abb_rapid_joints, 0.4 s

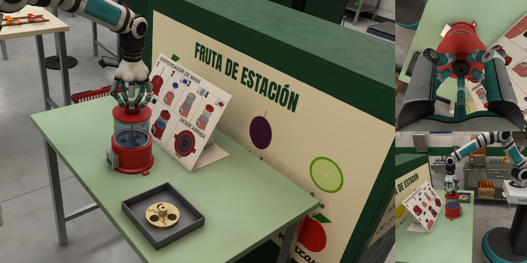R joints -20 31 87 0 62 30, 617 198 237, 0 -1 -100, 99 -17 0, 47, tips 0 -31 146, 30 -10 146, 19 26 147, -19 25 146, -30 -10 146. Torso joints 657. Camera 130 -802 843, 51 67 -54, 83 -56 9
MoveAbsJ [-19.6,30.9,87.3,-0.3,61.8,29.6], vmax, fine, tool0;
g_MoveTo 47.0;
Set_thumb [0.0,-31.3,146.2];
Set_index [30.3,-9.7,146.2];
Set_middle [18.6,25.7,146.7];
Set_ring [-18.6,25.3,146.3];
Set_little [-30.1,-9.6,146.3];
Set_torso [657.0];

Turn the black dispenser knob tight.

MoveAbsJ [-19.5,30.9,87.4,0.0,61.7,-19.9], vmax, fine, tool0;
g_MoveTo 47.2;
Set_thumb [0.0,-31.4,146.2];
Set_index [31.0,-9.7,146.4];
Set_middle [18.7,25.5,146.6];
Set_ring [-18.8,25.9,146.3];
Set_little [-30.8,-10.0,146.5];
